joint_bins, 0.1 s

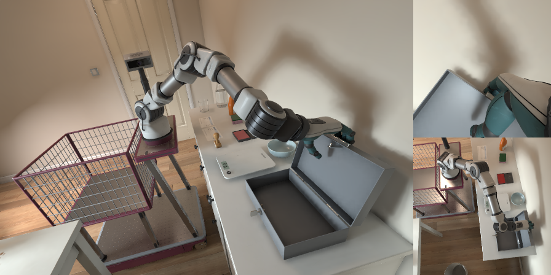R joints 42 56 -36 68 101 70 -108, 813 -698 984, 43 0 -90, 90 0 43, 50, tips 15 14 124, 21 80 125, 4 79 125, -12 80 122. Camera 445 -1082 1304, 9 88 -46, 97 -18 -17

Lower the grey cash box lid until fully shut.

131 124 129 135 128 132 123 133 128 128 128 128 128 128 128 128 128 128 128 128
